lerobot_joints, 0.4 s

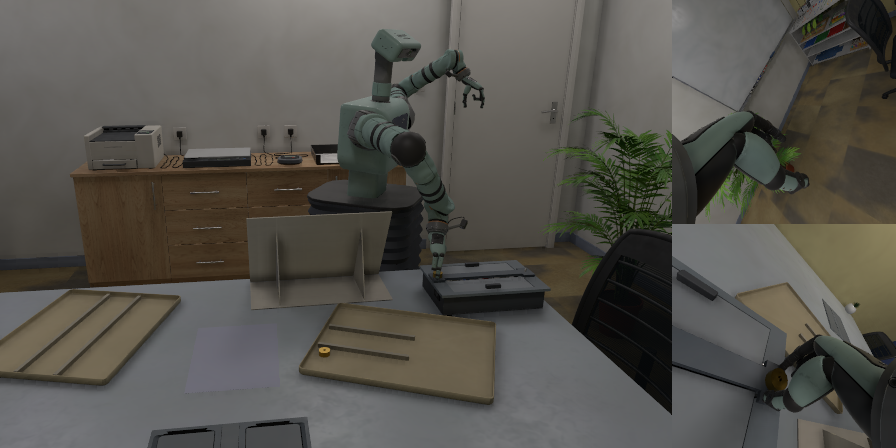R joints 76 69 -116 125 -163 101 -43, 325 -359 91, -1 0 -100, 16 -99 -1, 21, tips 13 16 104, 13 63 105, 6 36 62. L joints -59 81 97 121 137 -100 46, 262 463 489, 0 0 -100, -100 0 0, 34, tips 12 -7 105, 12 -72 105, 5 -37 62. Torso joints 297. Base. Camera 632 -1883 742, -36 88 -31, 92 38 0
{"right_j1.pos": 76.0, "right_j2.pos": 69.3, "right_j3.pos": -116.2, "right_j4.pos": 124.7, "right_j5.pos": -163.2, "right_j6.pos": 101.3, "right_j7.pos": -43.4, "right_grip.pos": 26, "right_thumb_x.pos": 13.1, "right_thumb_y.pos": 15.8, "right_thumb_z.pos": 104.1, "right_index_x.pos": 12.9, "right_index_y.pos": 62.8, "right_index_z.pos": 105.2, "right_middle_x.pos": 5.7, "right_middle_y.pos": 36.5, "right_middle_z.pos": 62.1, "left_j1.pos": -59.3, "left_j2.pos": 80.9, "left_j3.pos": 97.0, "left_j4.pos": 121.0, "left_j5.pos": 136.8, "left_j6.pos": -100.3, "left_j7.pos": 45.8, "left_grip.pos": 42, "left_thumb_x.pos": 12.4, "left_thumb_y.pos": -7.4, "left_thumb_z.pos": 104.6, "left_index_x.pos": 12.2, "left_index_y.pos": -71.7, "left_index_z.pos": 105.3, "left_middle_x.pos": 5.2, "left_middle_y.pos": -36.6, "left_middle_z.pos": 62.0, "t1.pos": 297.3, "forward.pos": 0.0, "left.pos": 0.0, "turn_left.pos": 0.0}

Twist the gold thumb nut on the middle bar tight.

{"right_j1.pos": 75.8, "right_j2.pos": 69.5, "right_j3.pos": -115.9, "right_j4.pos": 124.4, "right_j5.pos": -162.6, "right_j6.pos": 101.2, "right_j7.pos": -43.2, "right_grip.pos": 19, "right_thumb_x.pos": 12.7, "right_thumb_y.pos": 17.7, "right_thumb_z.pos": 104.1, "right_index_x.pos": 13.0, "right_index_y.pos": 55.8, "right_index_z.pos": 105.2, "right_middle_x.pos": 5.7, "right_middle_y.pos": 36.5, "right_middle_z.pos": 62.2, "left_j1.pos": -59.3, "left_j2.pos": 80.9, "left_j3.pos": 97.0, "left_j4.pos": 121.0, "left_j5.pos": 136.8, "left_j6.pos": -100.3, "left_j7.pos": 45.8, "left_grip.pos": 42, "left_thumb_x.pos": 12.3, "left_thumb_y.pos": -6.8, "left_thumb_z.pos": 104.6, "left_index_x.pos": 12.2, "left_index_y.pos": -72.4, "left_index_z.pos": 105.3, "left_middle_x.pos": 5.2, "left_middle_y.pos": -36.6, "left_middle_z.pos": 61.5, "t1.pos": 297.3, "forward.pos": -0.1, "left.pos": 0.0, "turn_left.pos": 0.0}
